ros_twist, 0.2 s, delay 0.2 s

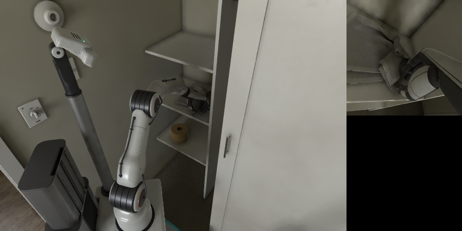R 469 635 880, 10 -2 -100, 93 36 9, 25, tips 21 45 176, 30 90 178, 6 91 178, -18 91 173, -39 94 155. Camera 206 -502 1798, 7 77 -64, 99 -13 -4

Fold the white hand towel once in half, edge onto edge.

twist: {linear: {x: -0.003, y: 0.003, z: 0.001}, angular: {x: 0.00, y: -0.01, z: -0.01}}
gripper: {position: 0.026}
thumb: {thumb_x: 0.000, thumb_y: 0.000, thumb_z: 0.000}
index: {index_x: 0.000, index_y: 0.000, index_z: 0.000}
middle: {middle_x: 0.000, middle_y: 0.000, middle_z: 0.000}
ring: {ring_x: 0.000, ring_y: 0.000, ring_z: 0.000}
little: {little_x: 0.000, little_y: 0.000, little_z: 0.000}
